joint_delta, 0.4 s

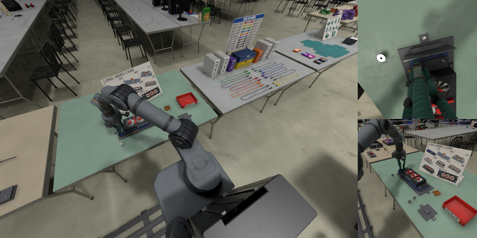R joints 0 -37 63 64 -17 63 -99, 597 291 47, 0 0 -100, 87 49 0, 21. Torso joints 774. Base. Camera 5 135 799, 53 -28 -81, -46 -89 0

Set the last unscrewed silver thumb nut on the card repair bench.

R500500500500499500500491
